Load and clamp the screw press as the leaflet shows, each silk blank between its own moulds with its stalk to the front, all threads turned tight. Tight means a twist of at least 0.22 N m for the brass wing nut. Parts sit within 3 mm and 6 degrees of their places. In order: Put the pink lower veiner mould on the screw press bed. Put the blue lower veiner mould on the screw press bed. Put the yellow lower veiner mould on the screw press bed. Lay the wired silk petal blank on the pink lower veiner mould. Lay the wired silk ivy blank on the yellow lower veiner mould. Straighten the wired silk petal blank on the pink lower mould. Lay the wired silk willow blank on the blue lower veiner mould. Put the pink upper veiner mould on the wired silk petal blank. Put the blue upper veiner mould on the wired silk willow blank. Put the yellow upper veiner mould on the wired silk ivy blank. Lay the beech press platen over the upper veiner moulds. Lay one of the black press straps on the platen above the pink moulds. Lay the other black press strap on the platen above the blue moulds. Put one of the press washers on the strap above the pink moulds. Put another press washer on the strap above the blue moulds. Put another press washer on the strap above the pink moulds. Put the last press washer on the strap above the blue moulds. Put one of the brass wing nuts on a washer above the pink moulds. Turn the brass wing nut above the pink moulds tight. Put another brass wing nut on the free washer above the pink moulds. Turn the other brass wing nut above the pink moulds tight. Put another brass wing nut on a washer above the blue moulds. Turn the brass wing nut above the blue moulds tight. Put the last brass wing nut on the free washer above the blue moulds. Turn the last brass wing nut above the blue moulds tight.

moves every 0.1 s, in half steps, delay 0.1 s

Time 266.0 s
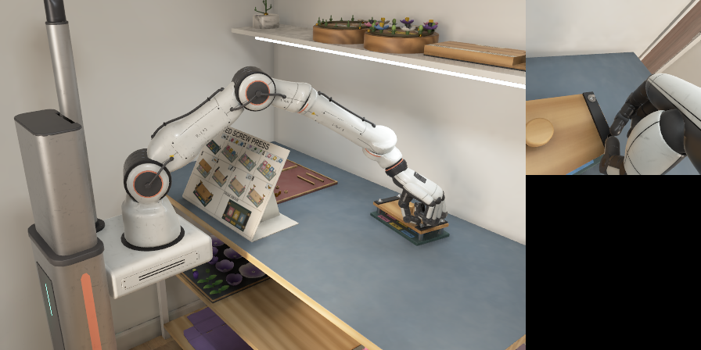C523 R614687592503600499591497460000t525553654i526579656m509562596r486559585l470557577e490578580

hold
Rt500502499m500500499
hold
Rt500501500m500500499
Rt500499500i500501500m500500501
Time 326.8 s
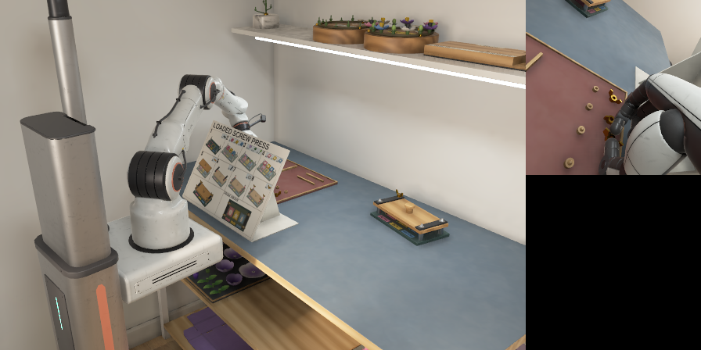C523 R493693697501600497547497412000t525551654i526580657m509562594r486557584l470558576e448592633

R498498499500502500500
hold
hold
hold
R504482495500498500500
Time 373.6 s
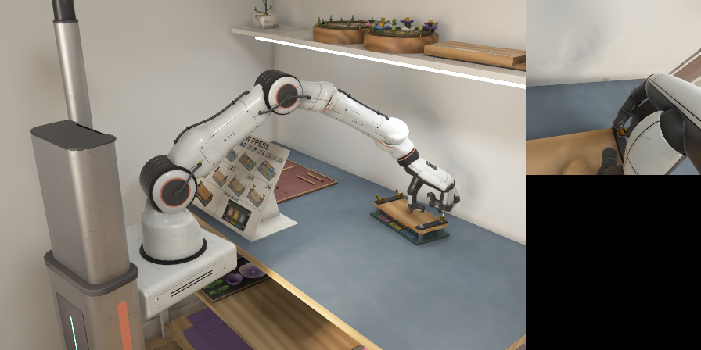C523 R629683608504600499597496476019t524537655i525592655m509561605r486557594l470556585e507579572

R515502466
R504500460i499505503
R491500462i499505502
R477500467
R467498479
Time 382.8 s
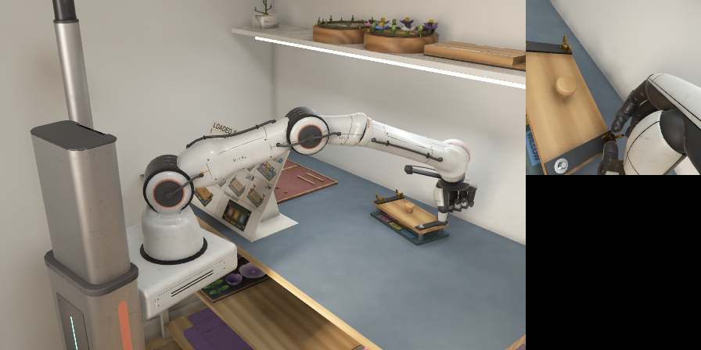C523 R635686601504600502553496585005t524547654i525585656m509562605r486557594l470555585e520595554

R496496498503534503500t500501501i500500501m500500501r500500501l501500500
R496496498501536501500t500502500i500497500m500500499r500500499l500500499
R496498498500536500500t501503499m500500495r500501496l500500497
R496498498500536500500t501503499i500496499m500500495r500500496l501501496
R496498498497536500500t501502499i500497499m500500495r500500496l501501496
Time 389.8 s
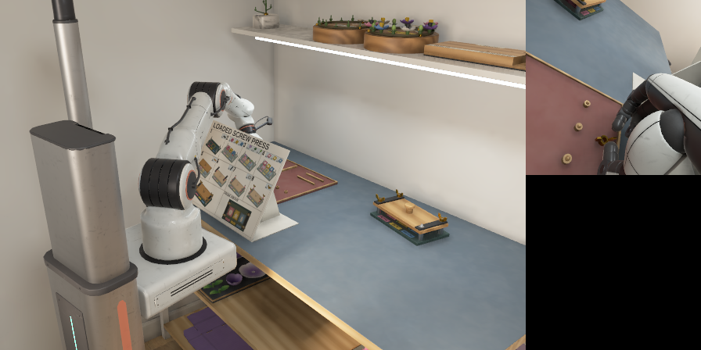C523 R498693687501600498545497411009t524545655i525588657m509562605r486557593l470556585e456595621

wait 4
R502498496
R503498494
hold
hold
hold
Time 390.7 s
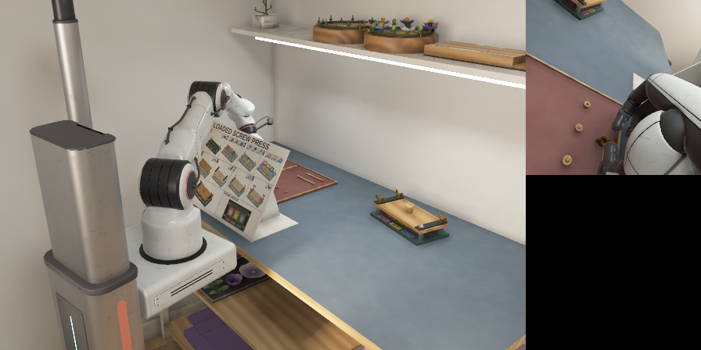C523 R499693687501600498545497411009t524545655i525588657m509562605r486557593l470556585e456594621

R500506497497502500500
R503514497
R503518497499502499500
R503516497
R500512497
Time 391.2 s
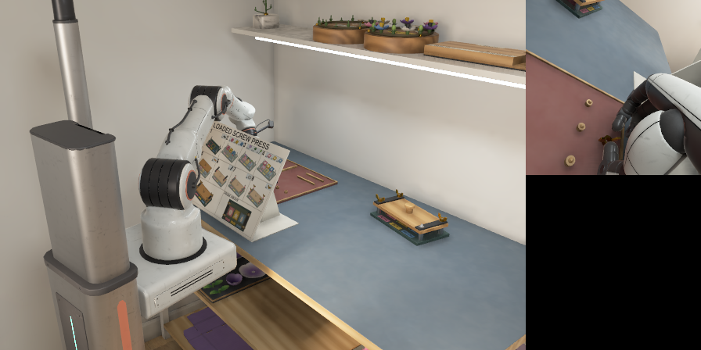C523 R499696687502600496544496410009t524545655i525588657m509562605r486557593l470556585e456599622

R500508497
R500504497
hold
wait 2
Rt500506500i500495500
hold
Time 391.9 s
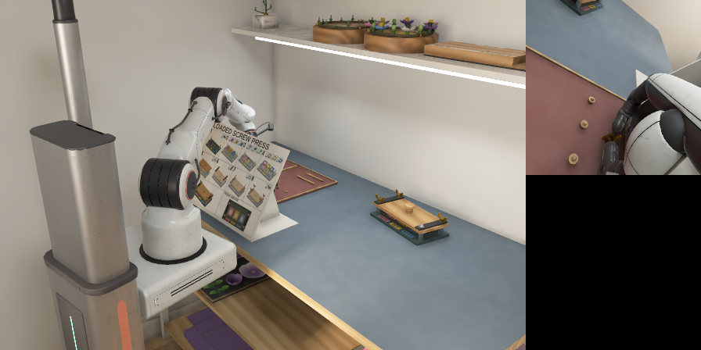C523 R499698687502600496544496410009t524545655i525588657m509562605r486557593l470556585e457599622

Ri501495500
Rt500503500i501495500
Ri501495500
Rt500502500i500495500
Rt500499500i500499500
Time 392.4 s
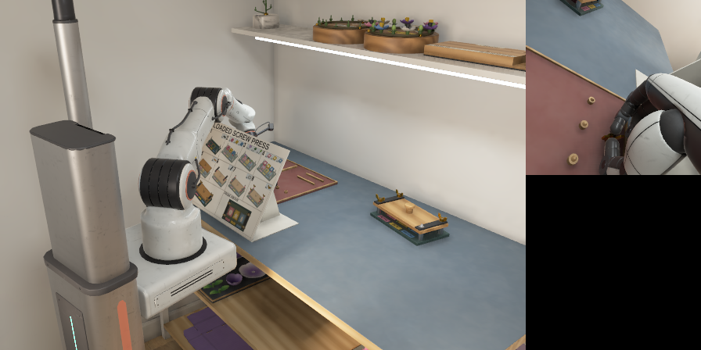C523 R499698687502600496544496410000t524551655i526581657m509562605r486557593l470556585e457599622

Rt500502498i500497498m500500499r500500499l501500499
Rt501505497i501494496m500500496r500500496l501500496
Rt501507497i501493496m500500495
R500494497t501507497m500500495r500500496l501501496
R500488497t501508496i502492496m500500495r500500496l501501496
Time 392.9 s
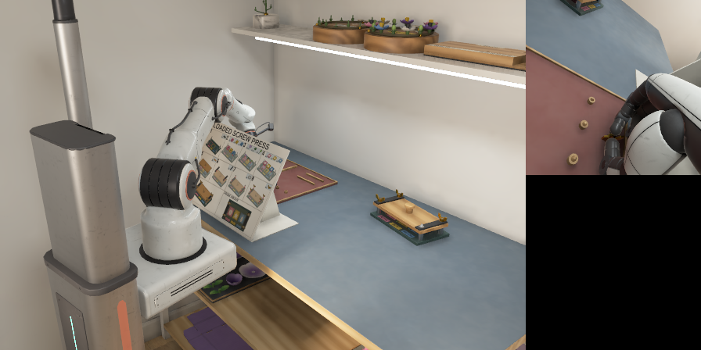C523 R499698687502600496544496410000t524551655i526580657m509562601r486557590l470556581e456599622

R499480499m500500496r500500496
R499472499m500500496r500501496l500501497
R500474497i501492496m500500496r500501496l500501497
R500484497
R500494497m500500496r499501496l500501497
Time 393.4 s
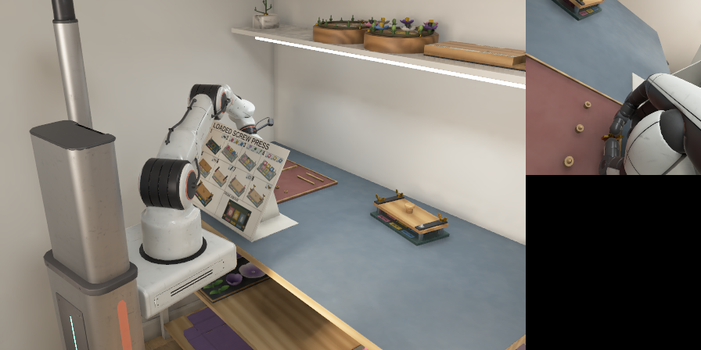C523 R499693687502600496544496410000t525551655i526580657m509562595r486557584l470557576e456597622

hold
Rm500501497r499502498l500501498
hold
Rm500502498r500502499l500501499
R502490496
R504474493r500502499
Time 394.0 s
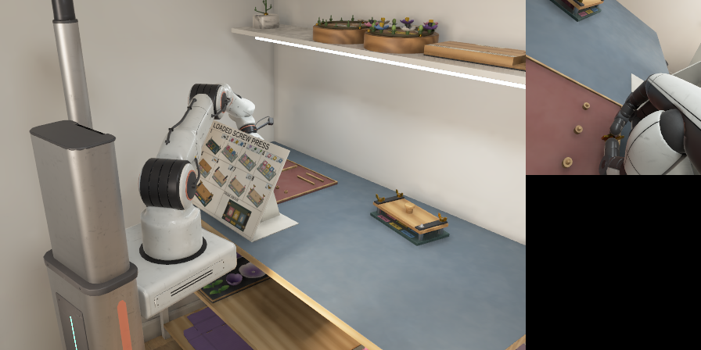C523 R499692687502600496544496410000t524551655i526580657m509564589r486560580l469559573e456596621

R522466479
R548470457500498500500
R568476441
R577482432499498501500
R579488430
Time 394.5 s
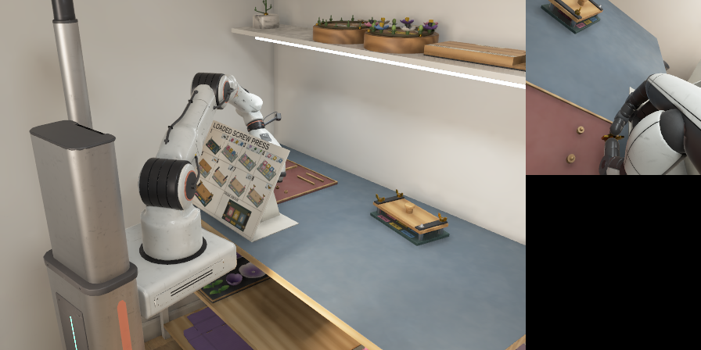C523 R511685677502600497545496411000t524551655i526580657m509564589r486561580l469560572e462583614

R581490428500498500500
R582490427500496500500
R580488427499496499500
R581488428499496499500
R581490428499496499500
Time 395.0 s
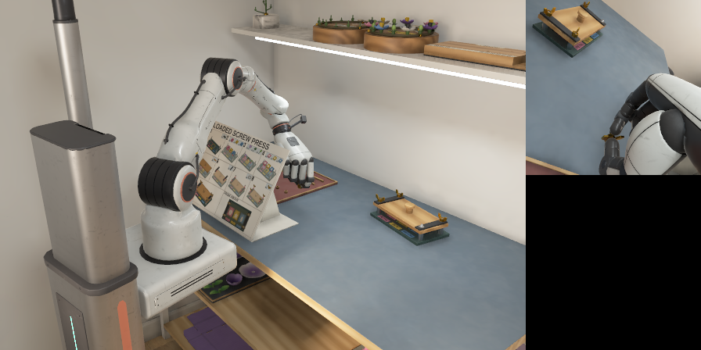C523 R533683658501600497548497412000t524551655i526580657m509564589r486561580l469560572e471573603

R581490428
R582490427499498499500
R581490428499496499500
R582490427500496497500
R582490427500496497500
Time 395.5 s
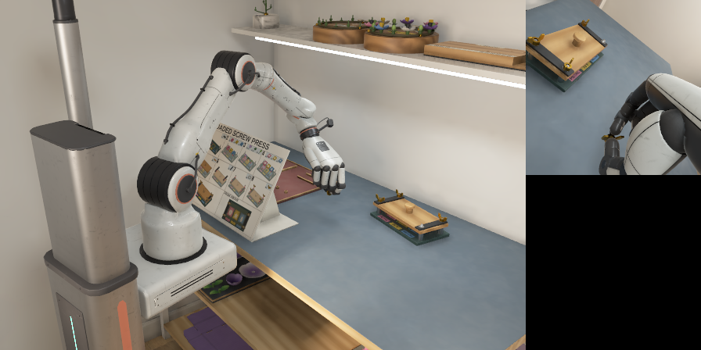C523 R553681640501600497551497414000t524551655i526580657m509564589r486561580l469560572e478569595

R582488430499496499500
R582488430499496499500
R582490427500496497500
R581490428500496497500
R581490428
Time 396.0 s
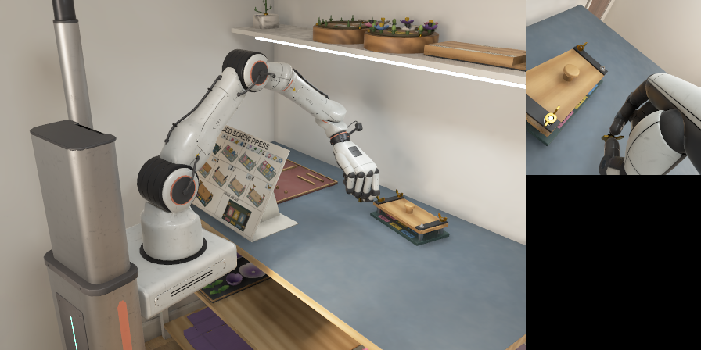C523 R576679621501600497554497416000t524551655i526580657m509564589r486561580l469560572e486567586

R581492428499498499500
R581492428499496499500
R579490430
R579490433500498497500
R571498438500498497500
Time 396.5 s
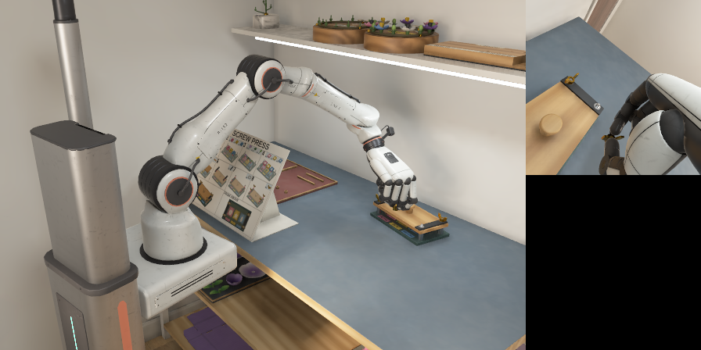C523 R601677599500600497557497418000t524551655i526580657m509564589r486561580l469560572e498571576

R561508448500498497500
R540518464500498497500
R522522482
R504520496
R499508501
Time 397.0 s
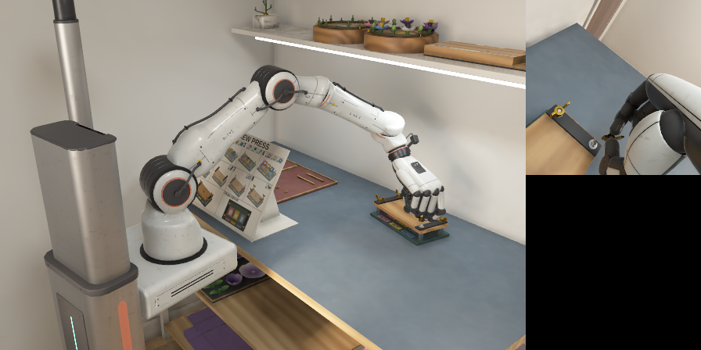C523 R613681589501600497558497419000t524551655i526580657m509564589r486561580l469560572e504576573

R497502500
hold
hold
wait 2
R496498501
hold
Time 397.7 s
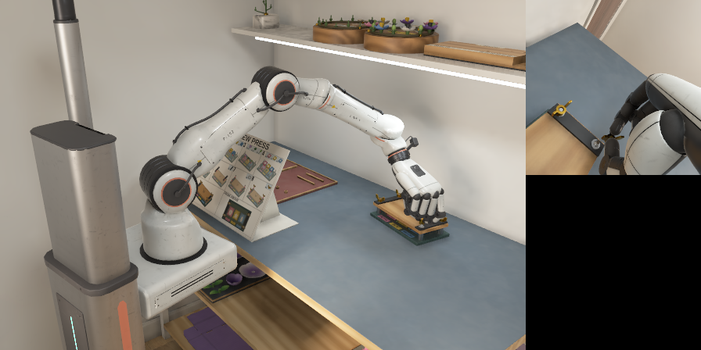C523 R613682589502600497558497419000t524551655i526580657m509564589r486561580l469560572e504576573

hold
hold
R501500507
R503500511
R504500513
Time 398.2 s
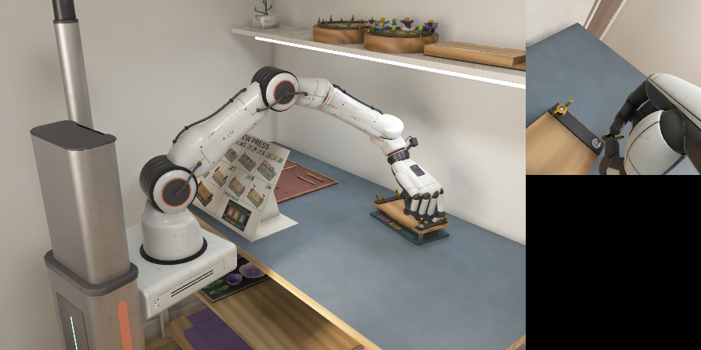C523 R613682590501600497558497419000t524551655i526580657m509564589r486561580l469560572e504577574

R504498510
R503500509
R503500509
R501502504
R499504499
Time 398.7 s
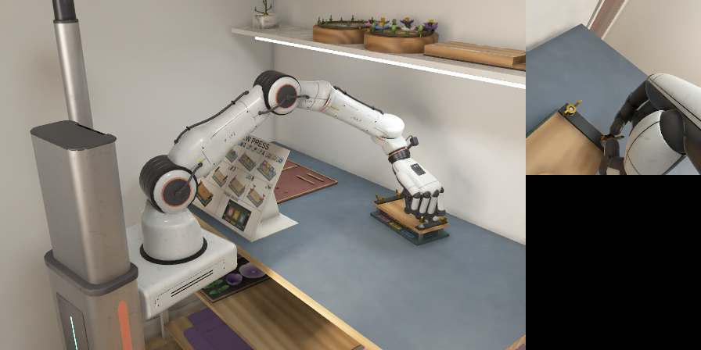C523 R614683593501600497558497419000t524551655i526580657m509564589r486561580l469560572e505580575

R499502496
R497502497
R497502497
R497502497
R499502499
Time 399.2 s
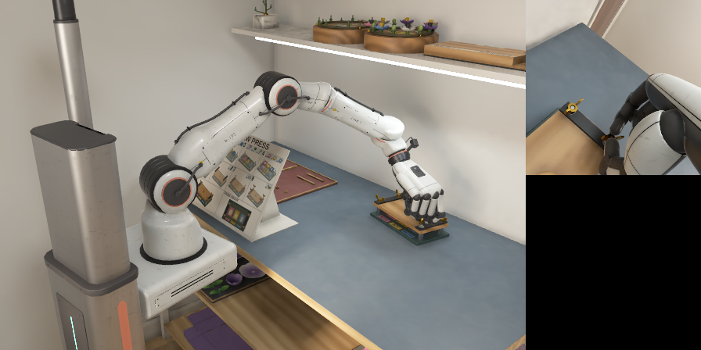C523 R614684593502600497558497419000t524551655i526580657m509564589r486561580l469560572e505580575

hold
R499500501
hold
hold
Rt500506497i501494497
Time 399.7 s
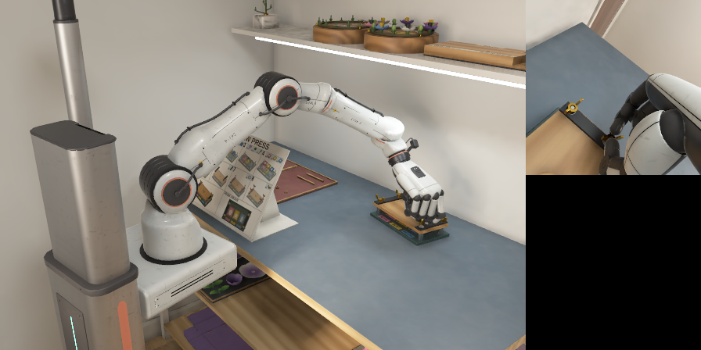C523 R614684593502600497558497419000t524551655i526580657m509564589r486561580l469560572e505580575

Rt500502499i500498499
Rt500499500i500501500
Rt500498500
R497500500t500497500i500502500
Rt500497500i500502499
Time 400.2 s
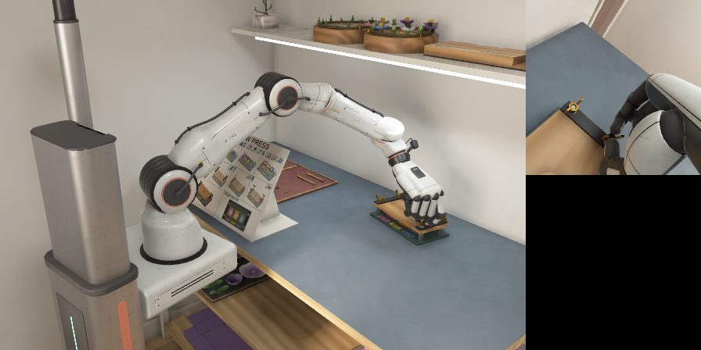C523 R614685593501600497558497419002t524550655i526582657m509564589r486561580l469560572e505580575

Rt500494500i499507499m500499503r500499502l500499502
Rt500489501i499511500m500499508r500498506l500500504
Rt500488502i499512500m500499508r500498505l500498505
Rt500493501i499508500m499500509r500498509l501497508
Rt500497499m499500508
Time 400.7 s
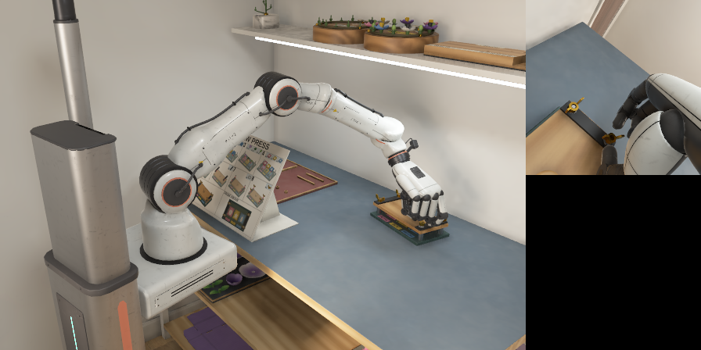C523 R614685593501600497558497419020t524538656i525594657m509563597r486559585l468558577e505580575

Rm500499507r500499507l501500504
Rt500500499r500500503l501500502
Rr500500503l501500502
Rm500500501
R494494503499498499500l500499502
R487492504500498497500
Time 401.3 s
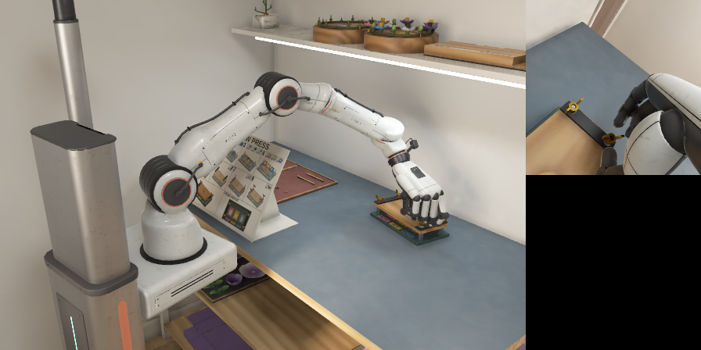C523 R614685593502600497558497419021t524537654i524597657m509562605r486557594l470556584e505580576

R476492504
R467494501
R464496506l501500500
R469498516
R475500526
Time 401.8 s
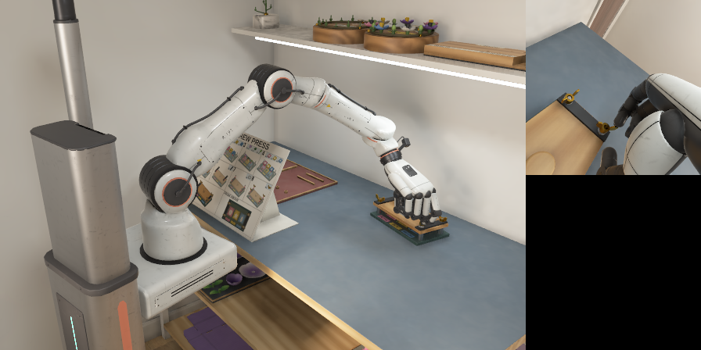C523 R607683595503600497559496419022t524537654i524598657m509562605r486557594l470555585e501574576

R485502531
R498502532i500497499
R509500533
R522498526
R531498515i500498500
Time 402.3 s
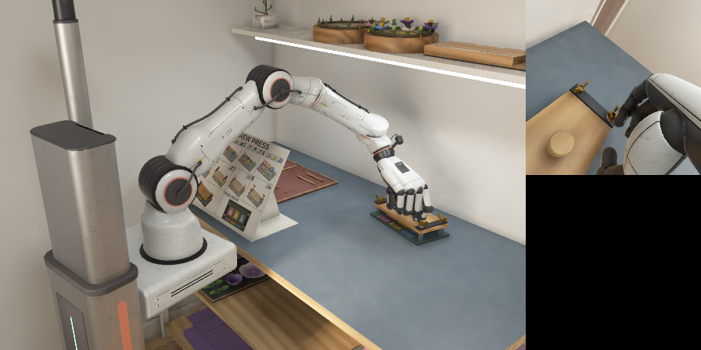C523 R607684603503600497559496419021t524537655i524596656m509562605r486557594l470555585e502579580

R534500501
R531502489
R526502478
R521502469i500502501
R508502462
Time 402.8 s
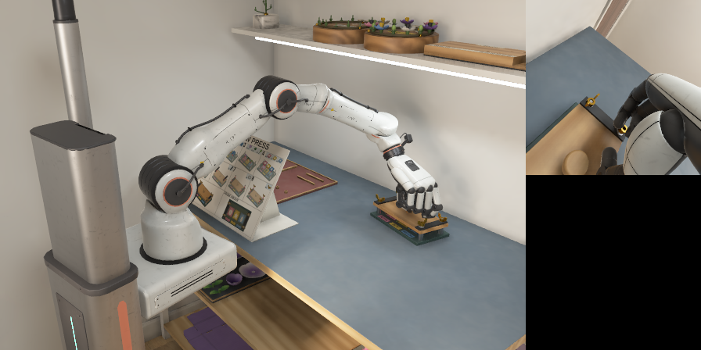C523 R614683603503600497559496419020t524537654i524593655m509562605r486557594l470555585e505584580

R495502463i499504502
R482500467
R477498475i499504502
R482498484i499504501
hold
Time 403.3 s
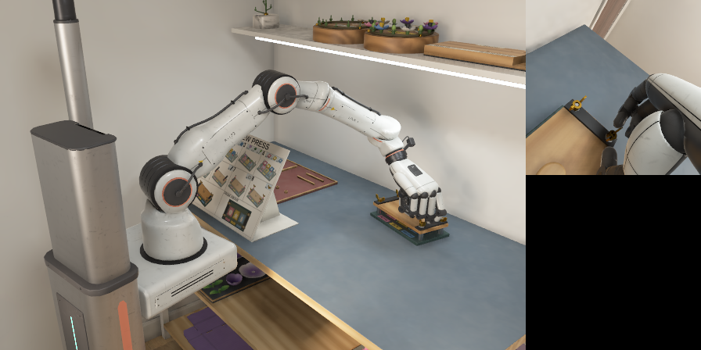C523 R612684594503600497559496419021t524537654i524597657m509562605r486557594l470555585e504577576

R496498498
R497498500i500499500
hold
hold
R483498500i500498499
R467498503
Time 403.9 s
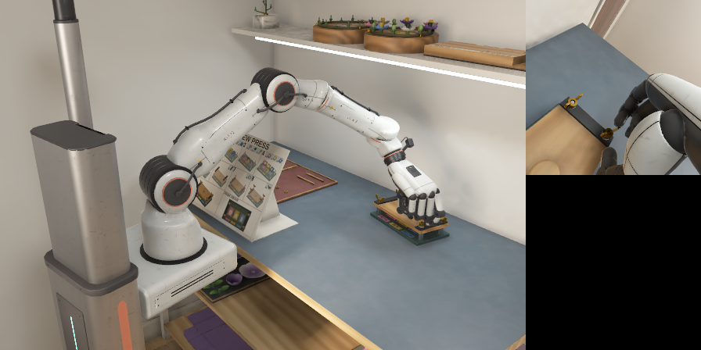C523 R611684594503600497559496419022t524537654i523598657m509562605r486557594l470555585e503577575

R464498515i500497499
R471500525
R485500534
R499500537i500497499
R512500533
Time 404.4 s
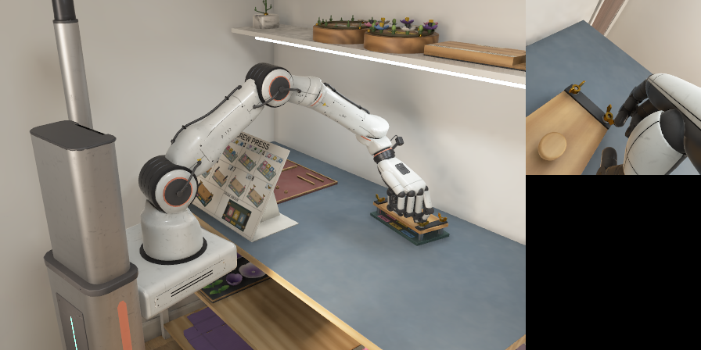C523 R605684600503600497559496419022t524537654i524598657m509562605r486557594l470555585e500575577

R523500525i500497499
R532498511
R535500499
R534502484
R526502472
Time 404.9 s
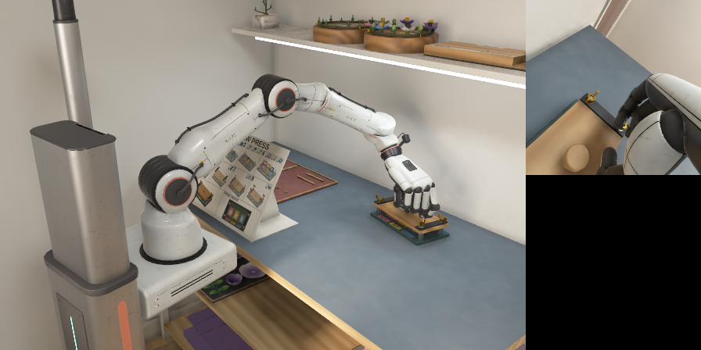C523 R614684603503600496559496419019t524537654i524593655m509562605r486557594l470555585e505584580

R512502464i499502502
R498500460i499503502
R485502461i499504502
R472500468i499505502
R464500482
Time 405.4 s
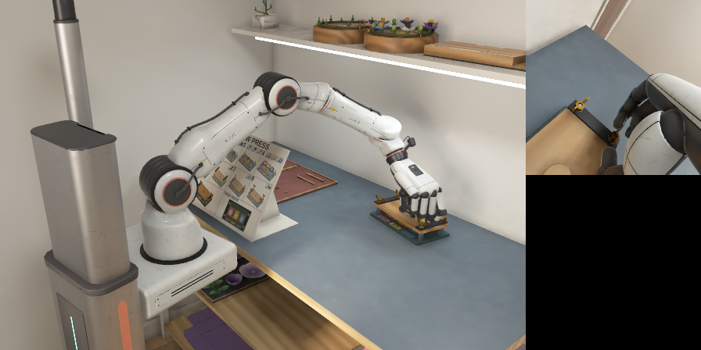C523 R613684595503600497559496420020t524537654i524594656m509562605r486557594l470555585e505580577

R460498496i499503501
R466498513
R474498525i500499499
R485500531i500497499
R498500535i500496499
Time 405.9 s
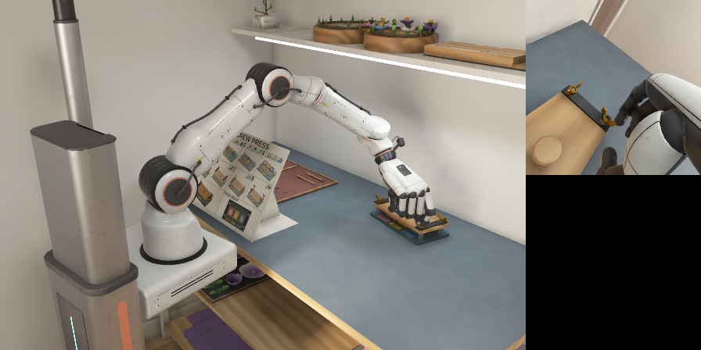C523 R605684599503600497559496419023t524537654i523600658m509562605r486557594l470555585e500575577

R512500533i501495499
R525498526
R534498512i500496499
R537500501
R531502484
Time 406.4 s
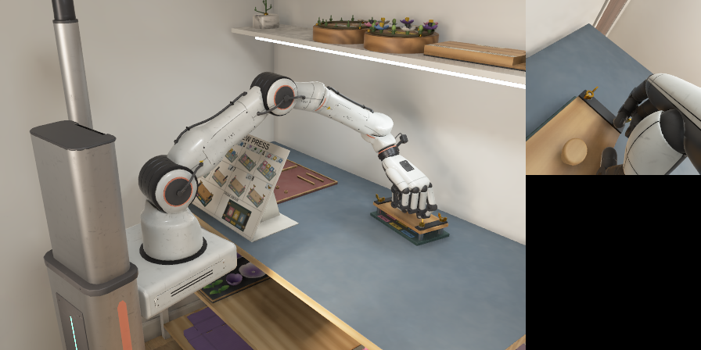C523 R612684604503600496559496419020t524537654i524594656m509562605r486557594l470555585e504583581

R526502472i500501500
R514502462i499503501
R500502459i499504501
R485500461i499505502
R474500470i499505502
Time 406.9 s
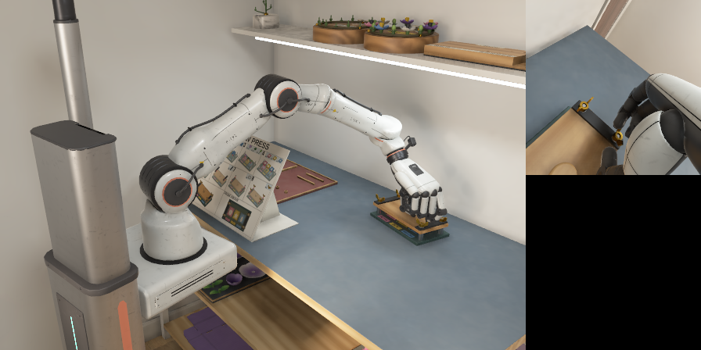C523 R614684596503600497559496419020t524537654i524594655m509562605r486557594l470555585e505580577

R465500484500500500500
R460500496i499502501
R466496513
R473498526i500499500
R485500534i500498499
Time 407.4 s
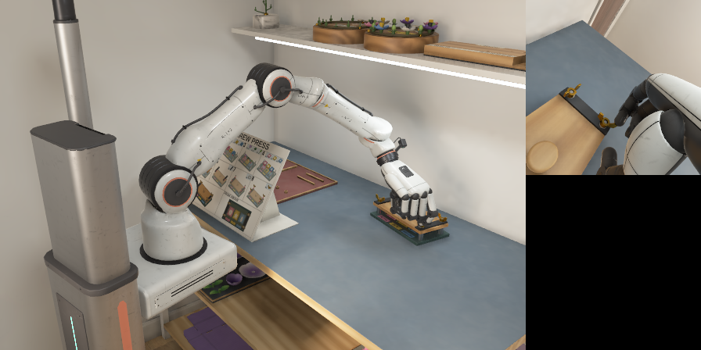C523 R606684597503600497559496419023t524537654i523600658m509562605r486557594l470555585e500574577

R498500535i500496499
R512498533
R525498526i501496499
R534500512i500497499
R537500498i500498499
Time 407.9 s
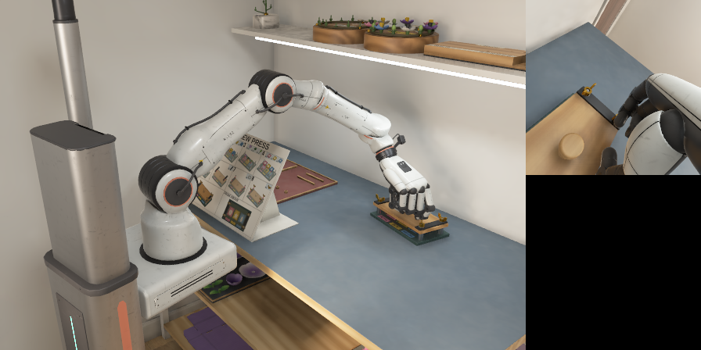C523 R610684604503600496559496419021t524537655i524595656m509562605r486557594l470555585e503581581

R534502484
R526502472
R512502464i499502501
R500500459i499503502
R485500461i499504502
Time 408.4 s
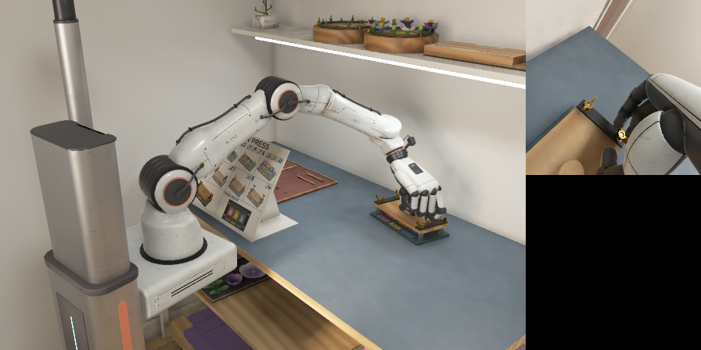C523 R615684599503600497559496420019t524537654i524593655m509562605r486557594l470555585e506584579

R477500470i499504502
R481500483i499504502
hold
hold
hold
R487498498
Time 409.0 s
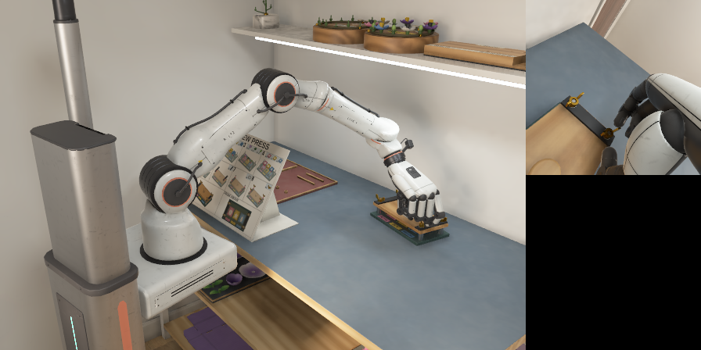C523 R612685594503600497559496420022t524537654i524598657m509562605r486557594l470555585e504578576

R476498498
R473496504i500499499
R477498508i500498499
R486498508
R491498503i500497499
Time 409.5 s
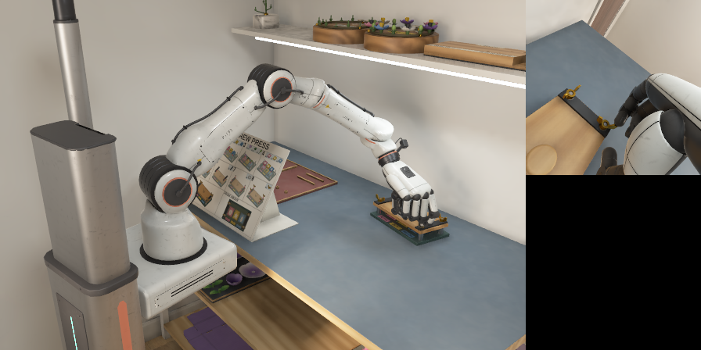C523 R607685595503600497559496420022t524537654i523599657m509562605r486557594l470555585e501575576

hold
Ri500497499
Ri500497499
Ri500496499
hold
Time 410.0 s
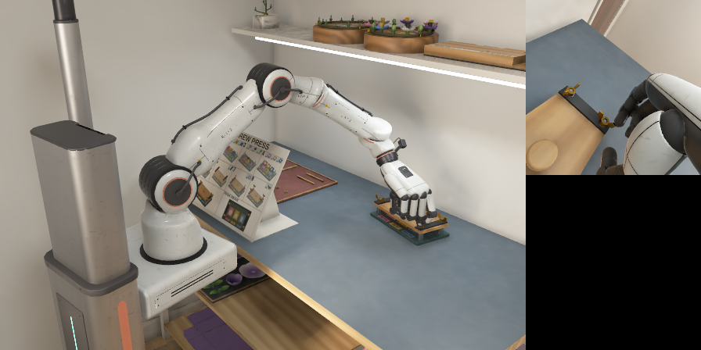C523 R607685595503600497559496419022t524537654i524598657m509562605r486557594l470555585e501574576

hold
hold
R500486500500492500500
R504474502500482500500
R523460501500460500500
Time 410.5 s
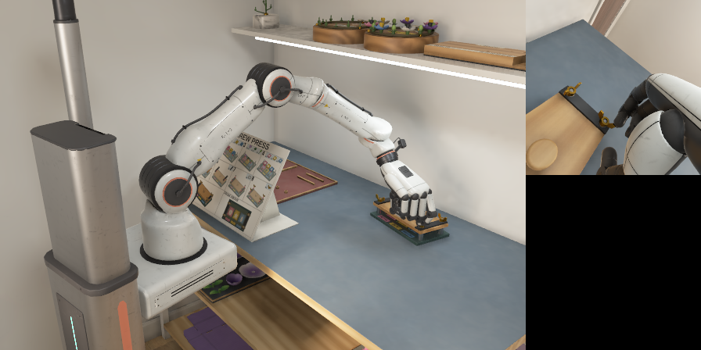C523 R607684595502600497561496421021t524537654i524596656m509562605r486557594l470555585e501574575

R544456500500438500500i500501500
R554454501500428500500
R554460504501426501500
R541468505503434500500
R525480503503448497500
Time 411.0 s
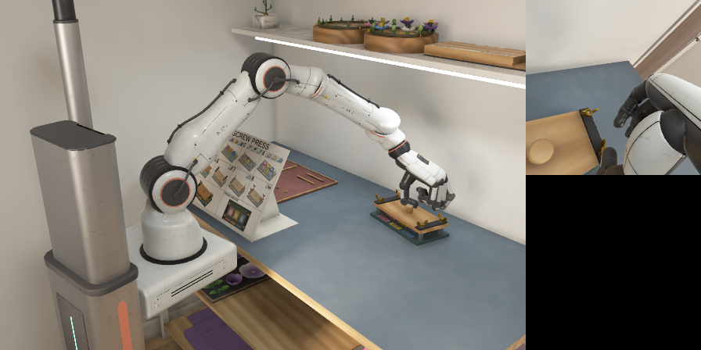C523 R618674596502600497594497466021t524537654i524596656m509562605r486557594l470555585e498566567

R517486503503454497500
R514490503504456499500
R513490502504460499500
R508494503504464499500
R504496502503466500500
